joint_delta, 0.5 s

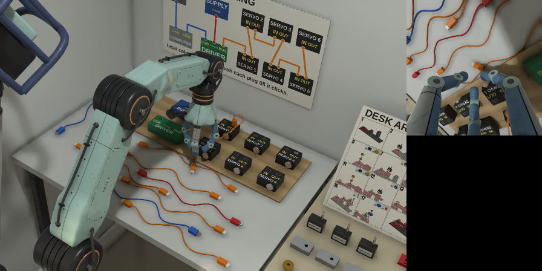R joints 0 15 81 -4 82 -21, 479 -20 83, -20 -8 -98, 91 36 -21, 28, tips 0 -22 146, 19 11 146, -19 11 147. Torso joints 56. Base. Camera -564 -673 1152, 66 40 -64, 56 -83 5

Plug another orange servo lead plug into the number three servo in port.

R495518516490497499501t500500500i500500501m499500500
